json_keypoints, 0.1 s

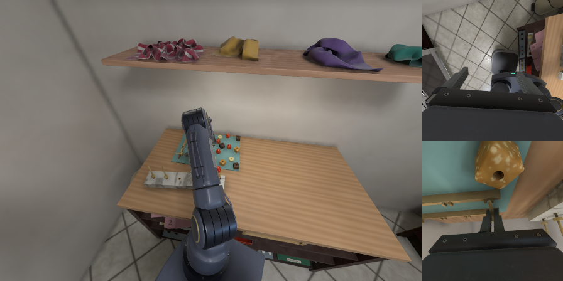R 429 -572 849, 68 20 -71, -28 96 0, 5. L 371 245 1285, 0 0 -100, 0 -100 0, 110. Base. Head -64 43. Camera 9 -76 1576, 32 -65 -69, -90 -44 0
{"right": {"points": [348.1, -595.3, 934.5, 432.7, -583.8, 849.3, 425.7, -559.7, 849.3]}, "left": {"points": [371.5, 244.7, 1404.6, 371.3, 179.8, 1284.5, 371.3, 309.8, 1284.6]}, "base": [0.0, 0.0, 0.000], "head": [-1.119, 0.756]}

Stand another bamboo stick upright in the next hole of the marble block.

{"right": {"points": [346.6, -581.6, 959.0, 428.1, -568.8, 871.2, 421.7, -549.9, 870.3]}, "left": {"points": [370.8, 245.4, 1404.6, 370.7, 180.4, 1284.6, 370.7, 310.4, 1284.6]}, "base": [0.0, 0.1, 0.000]}
